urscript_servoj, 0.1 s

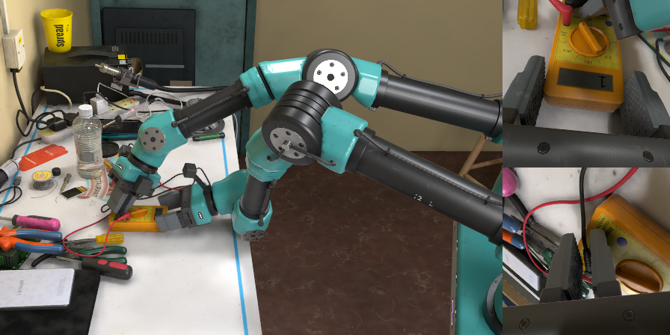R joints -14 77 47 2 33 47, 878 23 796, 38 42 -82, -50 -66 -57, 12. L joints -13 73 94 -142 68 -27, 782 -7 780, 90 29 -32, 30 -95 0, 69. Camera 305 1140 1636, 21 -84 -51, -96 -27 5
servoj([-0.2458, 1.3379, 0.8267, 0.0317, 0.5699, 0.8165]) # right
rq_move(223) # right
servoj([-0.2308, 1.2820, 1.6465, -2.4739, 1.1932, -0.4765]) # left
rq_move(69) # left

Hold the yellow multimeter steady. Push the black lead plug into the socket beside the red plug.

servoj([-0.2471, 1.3385, 0.8241, 0.0320, 0.5724, 0.8175]) # right
rq_move(194) # right
servoj([-0.2304, 1.2805, 1.6475, -2.4750, 1.1885, -0.4697]) # left
rq_move(28) # left
